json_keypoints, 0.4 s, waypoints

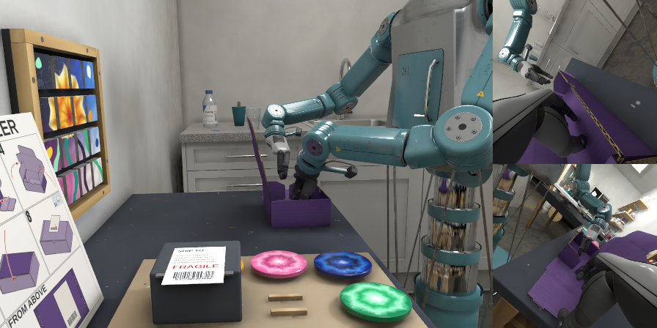R 404 -238 45, 1 16 -99, 12 98 16, 37, tips 16 10 117, 16 80 113, 6 44 74. L 426 -4 16, 29 -6 -96, 16 99 -1, 16, tips 13 -28 123, 14 -75 125, 6 -43 72. Base. Camera 690 958 322, -14 -97 -18, -99 15 -2
{"right": {"points": [402.3, -256.4, 164.0, 400.5, -265.8, 41.0, 407.3, -209.5, 50.0], "thumb": [15.6, 9.5, 116.9], "index": [15.6, 80.2, 112.5], "middle": [6.0, 43.7, 74.2]}, "left": {"points": [391.2, 2.8, 131.2, 428.4, 13.4, 16.2, 422.8, -22.1, 16.7], "thumb": [12.9, -27.9, 122.9], "index": [13.8, -74.8, 124.8], "middle": [6.4, -42.9, 72.3]}, "base": [0.0, 0.0, 0.000]}

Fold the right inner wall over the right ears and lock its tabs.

{"right": {"points": [404.9, -262.0, 143.0, 403.3, -268.7, 20.5, 409.1, -218.3, 28.4], "thumb": [15.2, 13.9, 108.3], "index": [15.6, 79.1, 108.3], "middle": [6.6, 43.1, 74.6]}, "left": {"points": [391.2, 6.7, 118.9, 428.0, 23.3, 3.8, 421.1, -19.5, 3.6], "thumb": [14.9, -19.6, 124.7], "index": [14.9, -72.8, 125.7], "middle": [6.3, -43.1, 72.6]}, "base": [0.1, -0.5, 0.000]}
